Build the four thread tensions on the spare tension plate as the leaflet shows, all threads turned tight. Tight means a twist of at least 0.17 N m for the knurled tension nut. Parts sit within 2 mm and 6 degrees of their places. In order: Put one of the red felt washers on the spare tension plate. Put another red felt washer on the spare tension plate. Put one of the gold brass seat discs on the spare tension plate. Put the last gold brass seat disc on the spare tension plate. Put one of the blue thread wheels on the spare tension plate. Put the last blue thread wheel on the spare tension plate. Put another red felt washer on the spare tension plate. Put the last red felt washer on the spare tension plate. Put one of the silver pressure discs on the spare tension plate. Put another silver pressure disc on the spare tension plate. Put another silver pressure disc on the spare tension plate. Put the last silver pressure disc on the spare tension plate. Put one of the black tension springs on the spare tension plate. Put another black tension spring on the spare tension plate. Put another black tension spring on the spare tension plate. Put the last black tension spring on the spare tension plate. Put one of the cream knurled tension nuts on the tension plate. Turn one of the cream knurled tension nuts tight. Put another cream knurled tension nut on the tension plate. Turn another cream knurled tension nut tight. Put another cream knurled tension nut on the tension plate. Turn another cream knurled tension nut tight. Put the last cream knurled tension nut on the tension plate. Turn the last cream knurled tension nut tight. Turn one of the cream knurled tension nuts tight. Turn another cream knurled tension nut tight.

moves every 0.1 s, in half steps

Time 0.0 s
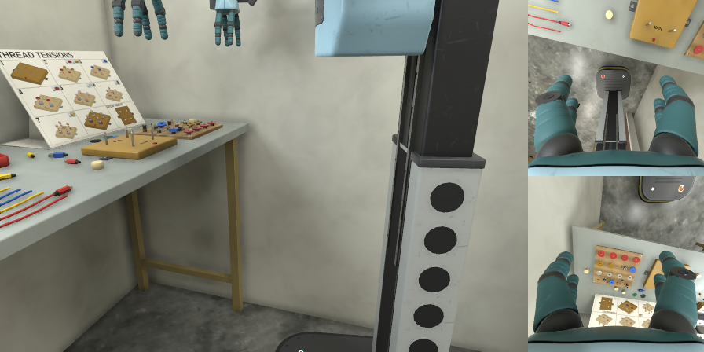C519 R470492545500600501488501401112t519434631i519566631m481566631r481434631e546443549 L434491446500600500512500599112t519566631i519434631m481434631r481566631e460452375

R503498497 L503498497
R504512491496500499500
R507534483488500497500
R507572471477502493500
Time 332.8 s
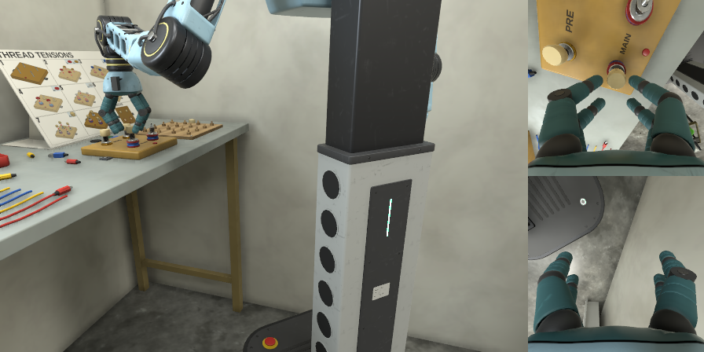C519 R586641507492598520501480598112t519434631i519566631m481566631r481434631e594512486 L411544470500600500600500500033t519524631i519475631m481476631r481524631e459502411

L500498500500506500500i500511500m500509500r500490500
L501500498500506500500t500495500i500506500m500504500r500495500
L501500498500506500500t500495500i500506500m500504500r500495500
L500500500500510500500t500495498i500509497m500506498r500493498
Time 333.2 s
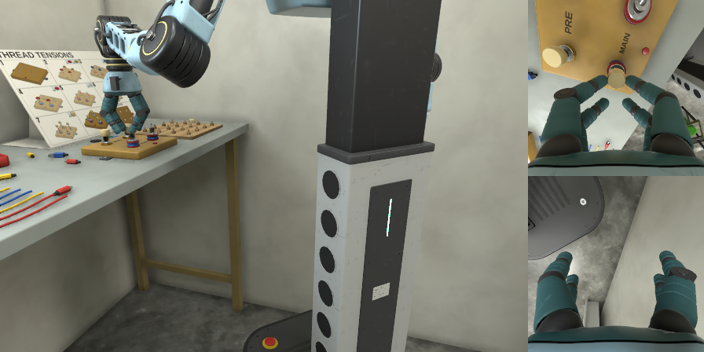C519 R586641507492598520501480598112t519434631i519566631m481566631r481434631e594512486 L411544469500600500600500497022t519519631i519482632m481482631r481517631e458502411

L498498499500520500500t500485494i500525489m500522491r500478490
L493500502500554500500t500476488i500537477m500533480r500467480
L487498506500592500500t500476488i500538476m500528482
L484498509500620500500t500478490i500535480m500520488r500480488
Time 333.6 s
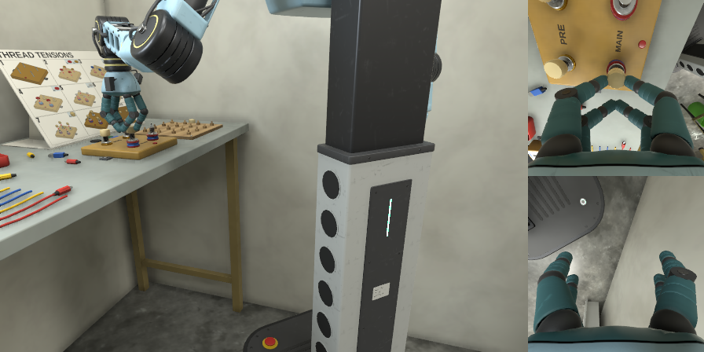C519 R586641507492598520501480598112t519434631i519566631m481566631r481434631e594512486 L410544470500600500595500469017t519517630i519484631m481494626r481505626e454499408

L486498514500630500500t500479491
L489498517500630500500t500478490m500521487
L493496519500626500500t500479491m500520488
L496496516501606498500
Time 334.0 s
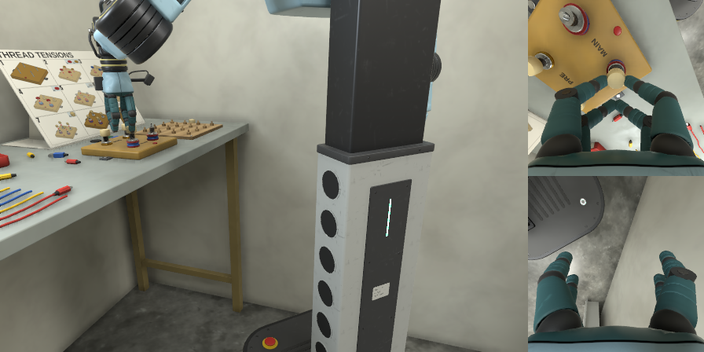C519 R586641507492598520501480598112t519434631i519566631m481566631r481434631e594512486 L407544472500600499545500411017t519517630i519483631m481494627r481505627e443490405

L499496513501580498500i500534480r500481488
L504496506502546501500
L504496501502522501500t499480491i500534481m500519489r500482489
hold
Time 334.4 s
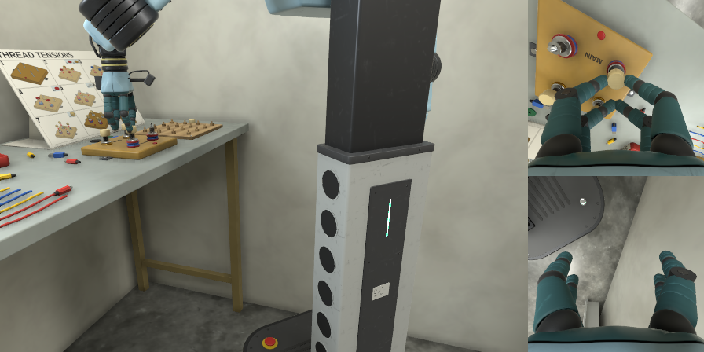C519 R586641507492598520501480598112t519434631i519566631m481566631r481434631e594512486 L406544474500600500511500401018t520517630i519483631m481494627r481505627e439486405

L503498499t499480492i500533482
Lt499481492m500518489
Lt499478490i500538477m500522486r500479486
L503498499500502500500t499475488i500541473m500526483r500475483
L503498499500508500500i501542472m500526482r500474482
L504498501500520500500t499474487i501542471m500526481
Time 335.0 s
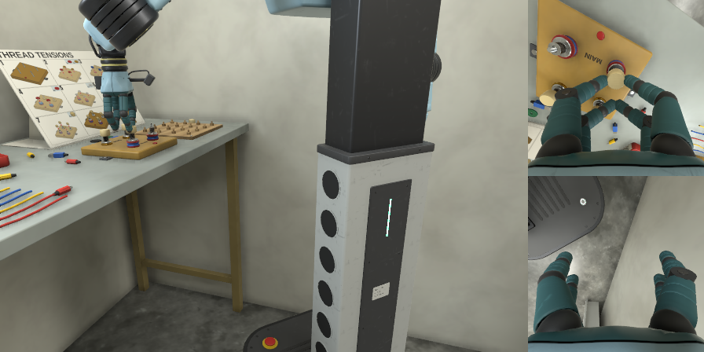C519 R586641507492598520501480598112t519434631i519566631m481566631r481434631e594512486 L406544474500600500510500400017t520517630i519483631m481495627r481504627e439486405

L503498503500534500500i501542472
L504498506500548500500
L505498509500554500500
L508498507500554500500
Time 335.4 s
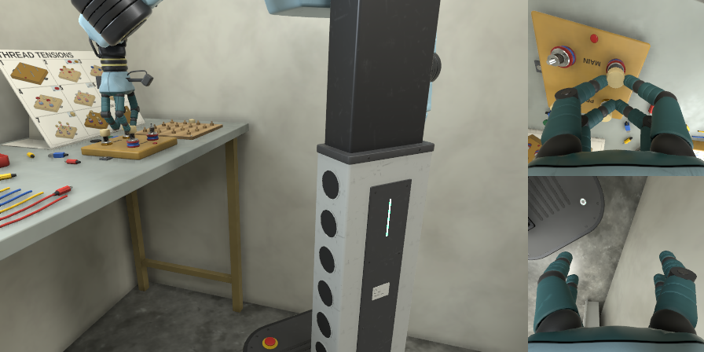C519 R586641507492598520501480598112t519434631i519566631m481566631r481434631e594512486 L406544475500600500486500401017t520516630i519483631m481495627r481504627e436483405

L510498506500550500500
L513496501500534500500
hold
hold
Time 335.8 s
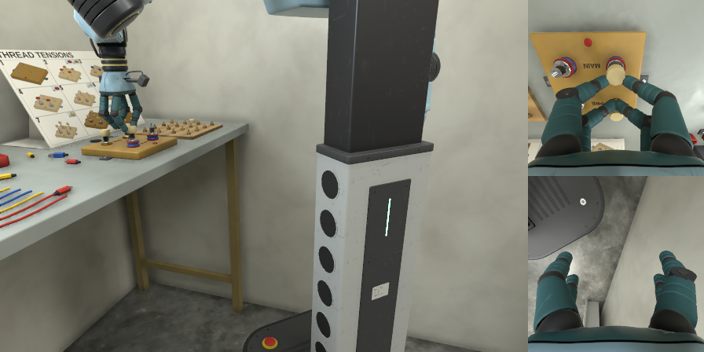C519 R586641507492598520501480598112t519434631i519566631m481566631r481434631e594512486 L405544477499600500465500406014t519515629i519485631m481495627r481504627e434481405

hold
L515496495t500482492i501532481m500521487r500480487
L515494495t500494498i500512495m500507496r500493496
Lt501502500i500499500m500499500r500501500
L515494495t501503500i500497500m500497500r500503500
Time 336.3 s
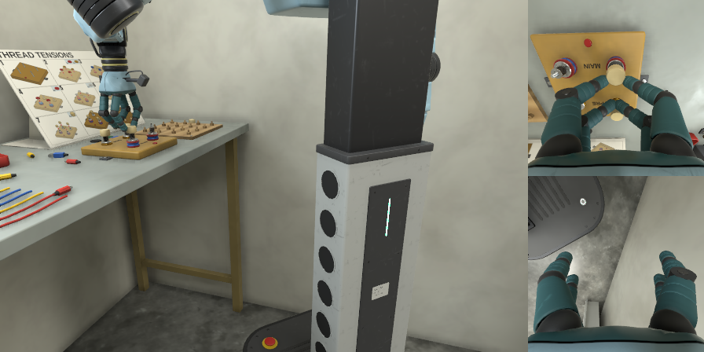C519 R586641507492598520501480598112t519434631i519566631m481566631r481434631e594512486 L406544477499600500465500406018t519517630i519482632m481493627r481506627e434481405

L512492496t500504500i500496500m500496500r500505500
L505490498t500508500i500493499m500488502r500513502
L500476504501492498500t500510501i500493499m500486503r500514503
L500460515500478500500t500504501i500496499m500488503r500513503
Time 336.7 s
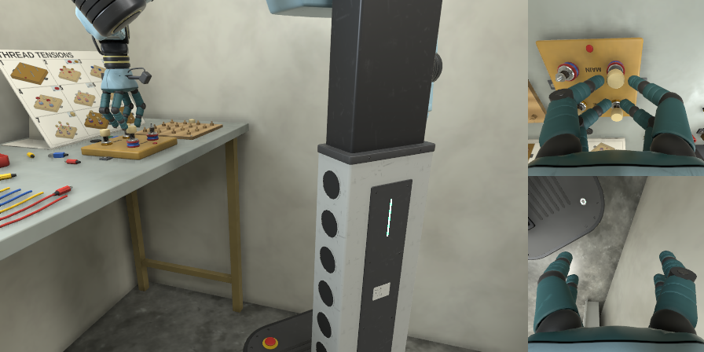C519 R586641507492598520501480598112t519434631i519566631m481566631r481434631e594512486 L407542476500600500465500406033t519525630i519476631m481484629r481516629e434481405

L507454548500456500500i500499500m500492502r500508502
L514460585500438500500r500505501
L520472618500428496500r500503501
L524480636502424490500
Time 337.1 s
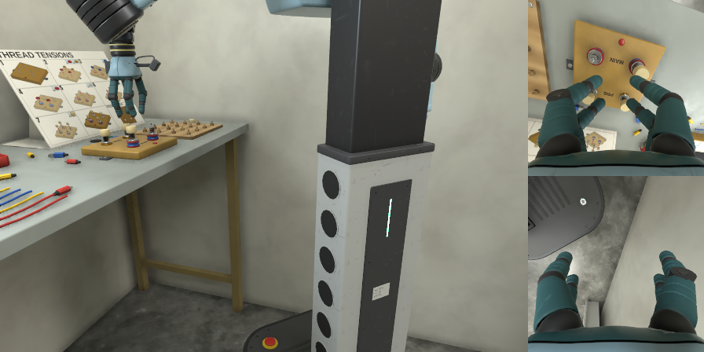C519 R586641507492598520501480598112t519434631i519566631m481566631r481434631e594512486 L409535488501600500497500400035t519526631i519474631m481476631r481524631e430484415

L529488645505424483500m500499500
L534492649509424478500
L537496652512424475500
L540498654517424472500
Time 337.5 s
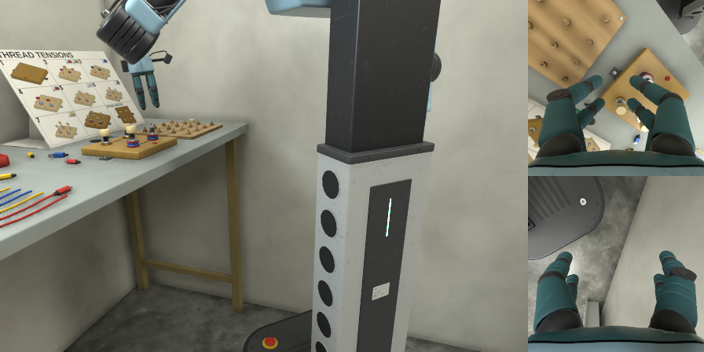C519 R586641507492598520501480598112t519434631i519566631m481566631r481434631e594512486 L414534514512599505542499409035t519525631i519474631m481475631r481525631e431492440

L541500658522424472500
L540502660527424474500
L537504661531422476500
L535506662534422479500
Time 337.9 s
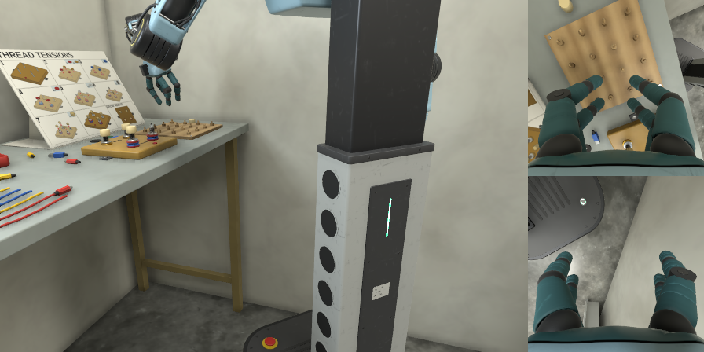C519 R586641507492598520501480598112t519434631i519566631m481566631r481434631e594512486 L420534543521594526578499438035t519525631i519475631m481475631r481525631e439496459

L533508661536422484500
L529512660537422489500
L526520657535422494500
L523528649533422498500
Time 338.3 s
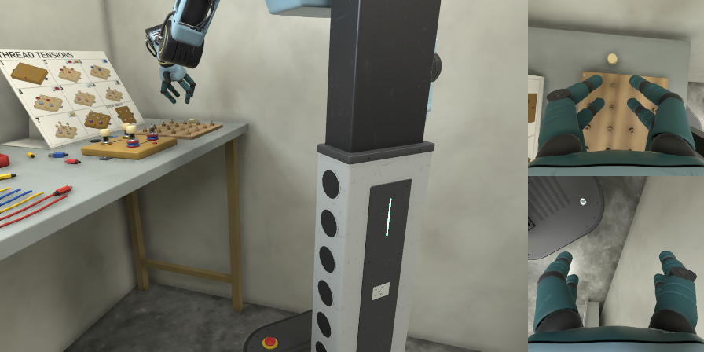C519 R586641507492598520501480598112t519434631i519566631m481566631r481434631e594512486 L425536572511585551598499480035t519525631i519475631m481475631r481525631e449496474

L518542623527422502500
L515554592524424505500
L511556549515438506500
L507550520509456504500
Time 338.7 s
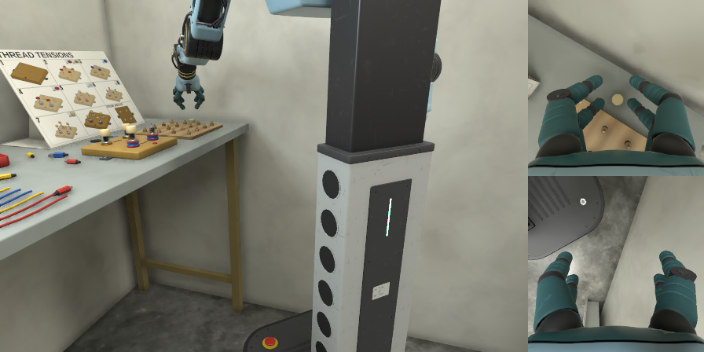C519 R586641507492598520501480598112t519434631i519566631m481566631r481434631e594512486 L427545590485578561597499524035t519525631i519475631m481475631r481525631e460493485

L504534501505474504500
hold
L501506496
hold
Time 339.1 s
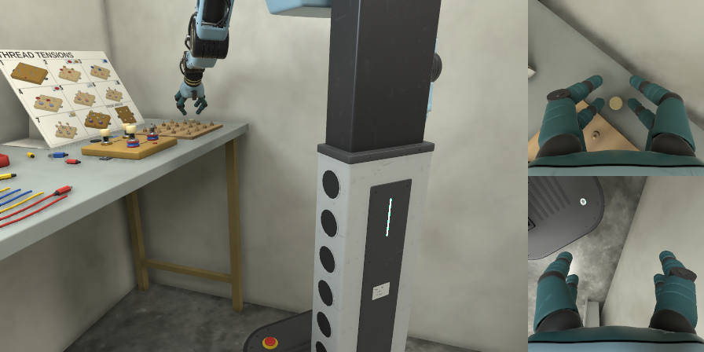C519 R586641507492598520501480598112t519434631i519566631m481566631r481434631e594512486 L427549591477577560594500535035t519525631i519475631m481475631r481525631e462493486

L501502498500500500500
L501500498
hold
L501500498
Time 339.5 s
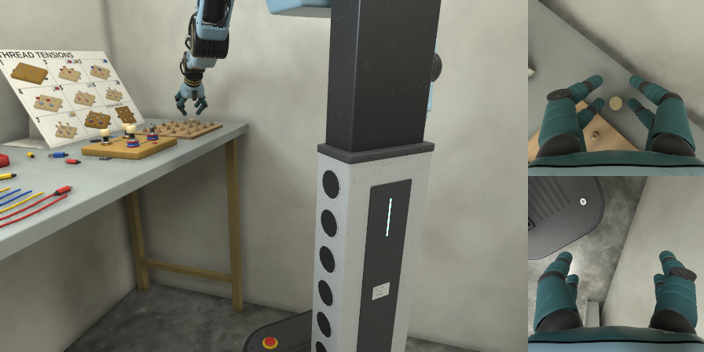C519 R586641507492598520501480598112t519434631i519566631m481566631r481434631e594512486 L427549591477577560594500535035t519525631i519475631m481475631r481525631e462493486

L501512496
L501526496
L501532496
L501530496
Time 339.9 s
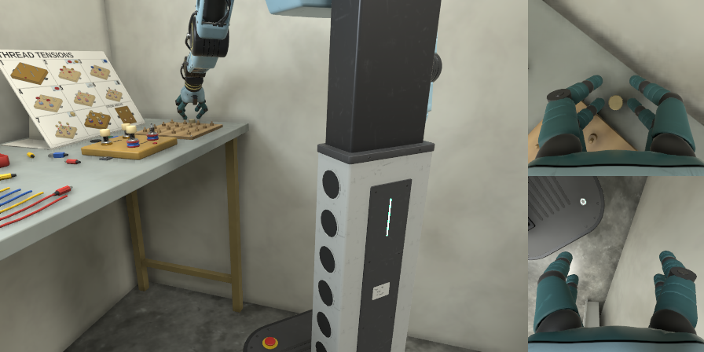C519 R586641507492598520501480598112t519434631i519566631m481566631r481434631e594512486 L427554591477577560594500535035t519525631i519475631m481475631r481525631e462492487

L501518496
hold
hold
hold
L501500498t500490500i500505500m500504500r500495500
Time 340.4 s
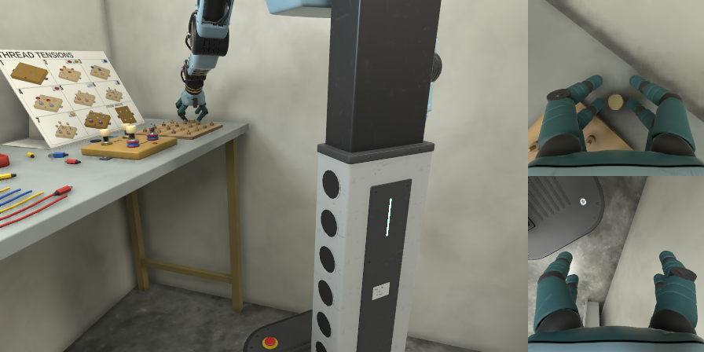C519 R586641507492598520501480598112t519434631i519566631m481566631r481434631e594512486 L427555591477577560594500535034t519525631i519475631m481475631r481525631e462491488

hold
L500500500t500495500i500505500m500504500r500495500
Lt500497500i500505500m500504500r500495500
Li500505500m500504500r500495500
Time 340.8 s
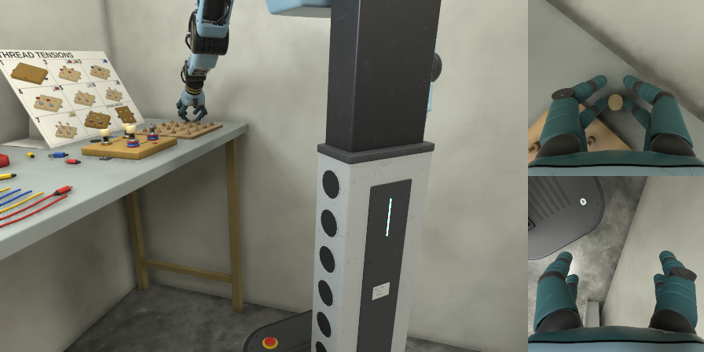C519 R586641507492598520501480598112t519434631i519566631m481566631r481434631e594512486 L427556591477577560594500535019t519516631i519481631m481480631r481519631e462490488

Li500504500m500504500
Lt500498499i500503499m500503499r500496499
Lt500495498i500507497m500508497r500491497
L499496497t500501500i500501500m500505500r500497499
L500488496t500502501m500505500r500497500
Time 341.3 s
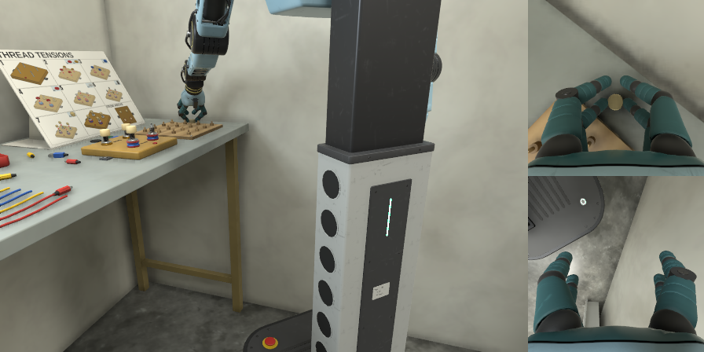C519 R586641507492598520501480598112t519434631i519566631m481566631r481434631e594512486 L427556591477577560594500535010t519513630i519487630m481481631r481518631e462490488

L501476496m500506500
L501460496r500495499
L501438492m500506499
L498414482m500506498r500493498
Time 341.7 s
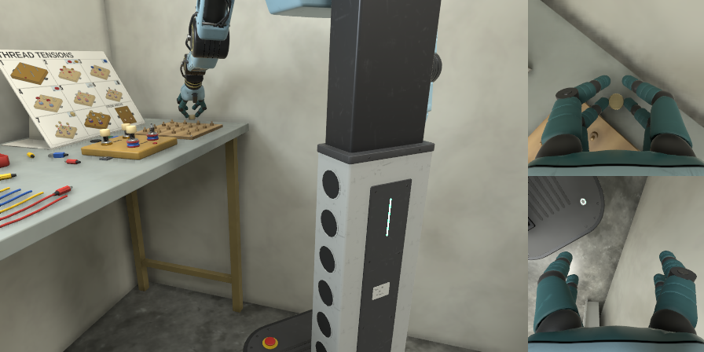C519 R586641507492598520501480598112t519434631i519566631m481566631r481434631e594512486 L427549591477577560594500535014t519515631i519485631m481482632r481519632e463493486

L496408451500498500500m500507498
L490416410500496500500r500492498
L488438373500494500500m500508498
L485456352500492500500m500508497r500491497
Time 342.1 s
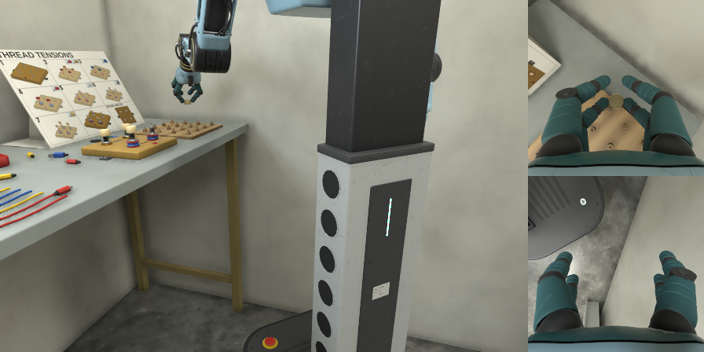C519 R586641507492598520501480598112t519434631i519566631m481566631r481434631e594512486 L426535578476576560593500537014t519516631i519485631m481482632r481519632e464503473

L484470345500490500500m500509497r500491497e509550379
L484480345498488499500r500490497e510538377
L484486343498488499500m500509497
L484492343498486499500r500489496
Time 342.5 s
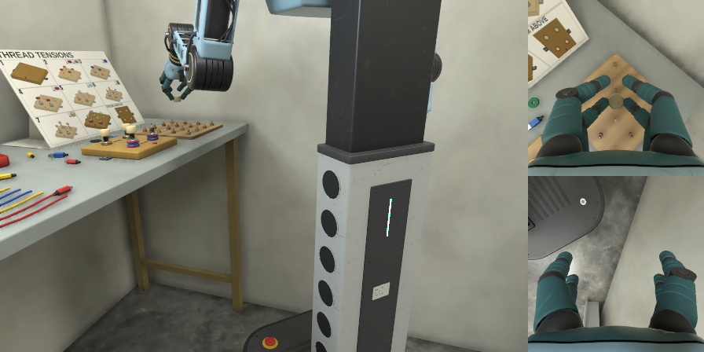C519 R586641507492598520501480598112t519434631i519566631m481566631r481434631e594512486 L423530551472576559590499543014t519516631i519485631m481482632r481518632e466510451

L483496343498486499500m500510496
L483500343498486499500r500488496
L484506343497488501500m500511496r500488496
L484512343497488501500e544476371
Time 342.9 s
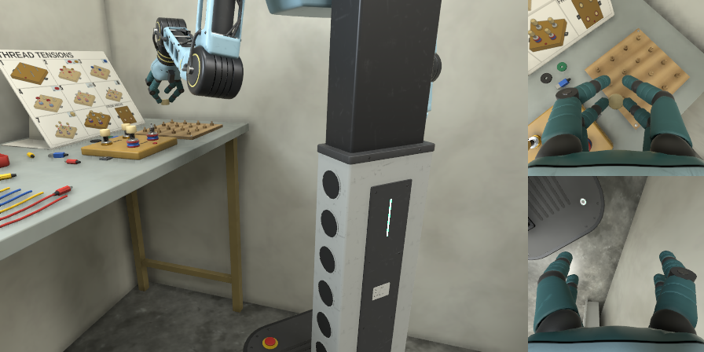C519 R586641507492598520501480598112t519434631i519566631m481566631r481434631e594512486 L420530523468576556587499550014t519516631i519485631m481482632r481518632e473511428

L486516355497490501500m500512496r500487496e545466380
L486522372498490499500r500487495e545462397
L489528403m500513495e538466425
L493536437r500486495e530476452
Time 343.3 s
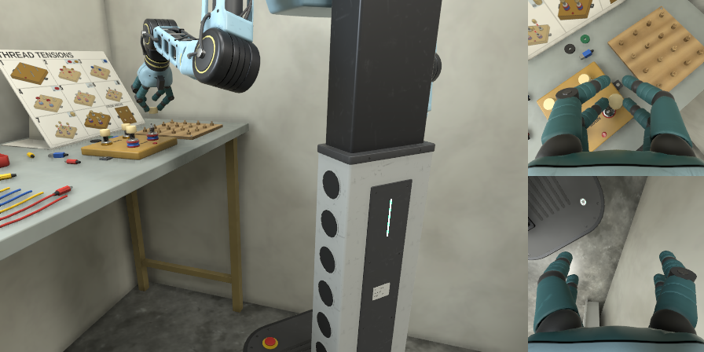C519 R586641507492598520501480598112t519434631i519566631m481566631r481434631e594512486 L417533500465576554584499555014t519516631i519485631m481482632r481517632e480505410

L495532468499498502500m500514495e518486475
L499522487r500486495
Lr500485495
Lm500515494
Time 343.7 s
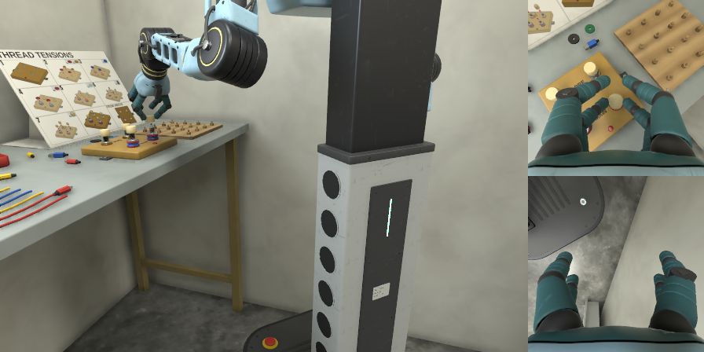C519 R586641507492598520501480598112t519434631i519566631m481566631r481434631e594512486 L417538496464576554583500555014t519516631i519485631m481482632r481517632e483503406

Lr500485494
Lm500516494r500484494
hold
Lm500516494
Lm500517494r500483494
hold
Lr500483493
Lm500518493r500482493
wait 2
Lm500519493
Lr500481492
Lm500519492
Lm500520492
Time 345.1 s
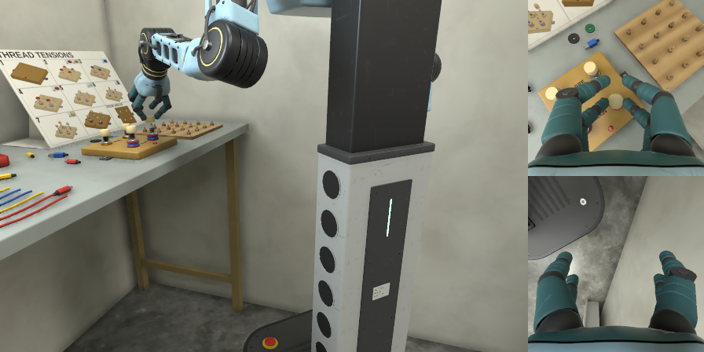C519 R586641507492598520501480598112t519434631i519566631m481566631r481434631e594512486 L417538496464576554583500555014t519516631i519485631m481483632r481517632e483503406

Lr500480492
hold
Lm500521491
Lr500479491
L502500501
L504502500m500522491
L504506500
L503508499
L502508501m500522490r500478490
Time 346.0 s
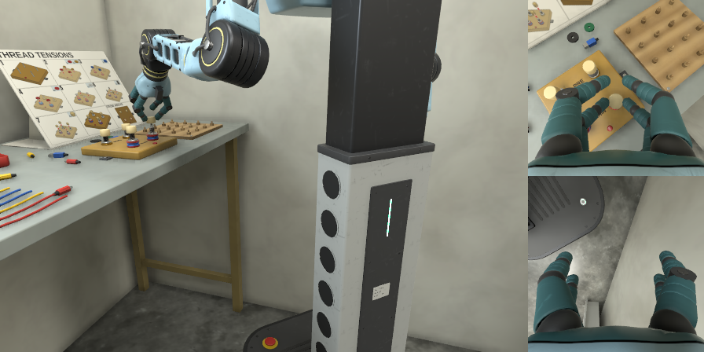C519 R586641507492598520501480598112t519434631i519566631m481566631r481434631e594512486 L417539496464576554583500555014t519516631i519485631m481483632r481517632e483503406

L500508500m500523490
L500508500
L500508500r500477490
hold
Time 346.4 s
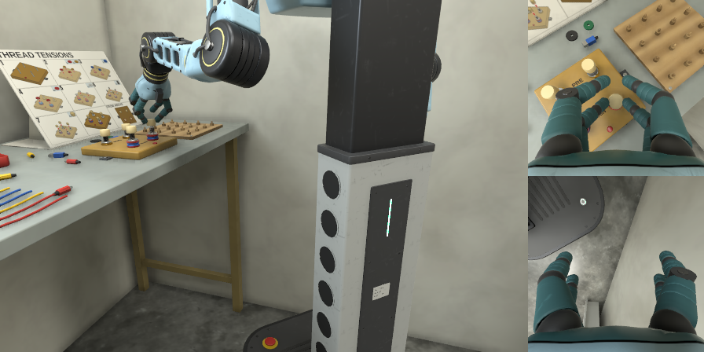C519 R586641507492598520501480598112t519434631i519566631m481566631r481434631e594512486 L417540496464576554583500555014t519516631i519485631m481483632r481517631e484503406

Lm500524489
Lr500477489
Lr500476489
hold
L502502501498504499500m500525489
L501502503491522494500m500525488r500476489
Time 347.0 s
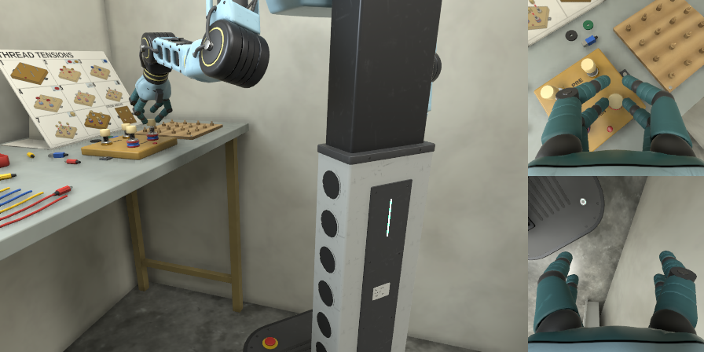C519 R586641507492598520501480598112t519434631i519566631m481566631r481434631e594512486 L417540496465577554584500554014t519516631i519485631m481483632r481517631e483503406

L500500504482548491500
L501502509470584490500m500526488r500476489
L505502510459612490500r500476489
L506502511452628496500m500527487
